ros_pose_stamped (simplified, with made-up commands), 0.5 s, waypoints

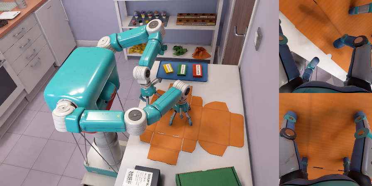R 526 7 11, 0 -1 -100, -81 59 -1, 126, tips 0 -75 122, 75 0 122, 0 76 122, -76 0 121. L 361 49 60, 18 1 -98, 98 1 18, 44, tips 0 29 111, 97 0 108, 0 -28 111, -95 0 110. Base. Camera 592 -751 973, -25 66 -71, 96 24 -11
right_pose: {position: {x: 0.5264, y: 0.0069, z: 0.0112}, orientation: {x: -0.452, y: 0.892, z: -0.003, w: 0.000}}
right_gripper: {position: 0.1261}
right_thumb: {thumb_x: 0.0000, thumb_y: -0.0752, thumb_z: 0.1221}
right_index: {index_x: 0.0748, index_y: 0.0000, index_z: 0.1224}
right_middle: {middle_x: 0.0000, middle_y: 0.0756, middle_z: 0.1215}
right_ring: {ring_x: -0.0758, ring_y: 0.0000, ring_z: 0.1213}
left_pose: {position: {x: 0.3613, y: 0.0487, z: 0.0599}, orientation: {x: 0.702, y: 0.706, z: 0.066, w: 0.062}}
left_gripper: {position: 0.0438}
left_thumb: {thumb_x: 0.0000, thumb_y: 0.0289, thumb_z: 0.1114}
left_index: {index_x: 0.0967, index_y: 0.0000, index_z: 0.1079}
left_middle: {middle_x: 0.0000, middle_y: -0.0283, middle_z: 0.1114}
left_ring: {ring_x: -0.0948, ring_y: 0.0000, ring_z: 0.1098}
base: {forward: 0.0000, left: 0.0000, turn_left: 0.000}

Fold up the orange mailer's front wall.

right_pose: {position: {x: 0.5182, y: 0.0085, z: 0.0179}, orientation: {x: -0.461, y: 0.888, z: -0.003, w: 0.001}}
right_thumb: {thumb_x: 0.0000, thumb_y: -0.0702, thumb_z: 0.1240}
right_index: {index_x: 0.0730, index_y: 0.0000, index_z: 0.1232}
right_middle: {middle_x: 0.0000, middle_y: 0.0728, middle_z: 0.1235}
right_ring: {ring_x: -0.0716, ring_y: 0.0000, ring_z: 0.1240}
left_pose: {position: {x: 0.3423, y: 0.0298, z: 0.0178}, orientation: {x: 0.698, y: 0.711, z: 0.060, w: 0.058}}
left_gripper: {position: 0.0428}
left_thumb: {thumb_x: 0.0000, thumb_y: 0.0289, thumb_z: 0.1115}
left_index: {index_x: 0.0965, index_y: 0.0000, index_z: 0.1080}
left_middle: {middle_x: 0.0000, middle_y: -0.0279, middle_z: 0.1106}
left_ring: {ring_x: -0.0973, ring_y: 0.0000, ring_z: 0.1073}
base: {forward: 0.0005, left: 0.0000, turn_left: 0.000}
